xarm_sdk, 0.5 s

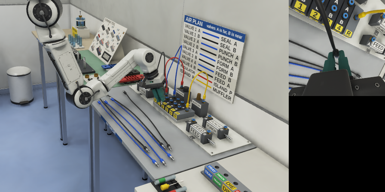R 762 -254 982, 26 -29 -92, 20 -92 35, 12. Base. Camera -377 -982 1615, 73 53 -42, 61 -79 5
arm.set_servo_cartesian([762.2, -253.7, 982.2, 159.3, -10.3, 16.1])
arm.set_gripper_position(111)
base.move(0.0, 0.0, 0.0)

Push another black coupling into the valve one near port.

arm.set_servo_cartesian([800.2, -200.9, 987.5, 162.9, -34.8, 1.2])
arm.set_gripper_position(1)
